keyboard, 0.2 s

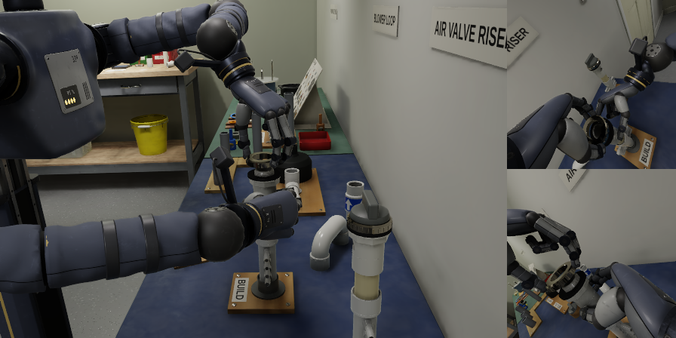R 7 331 733, -16 31 94, 98 0 17, 34, tips 15 20 124, 23 70 125, 6 70 125, -10 43 56, -22 41 51. L 3 249 740, 0 100 0, -78 0 63, 51, tips 15 -11 124, 24 -77 125, 7 -78 125, -10 -43 56, -22 -42 50. Base. Camera 540, -2 35 94, 100 5 0

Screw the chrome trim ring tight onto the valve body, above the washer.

R> x15 L> x14
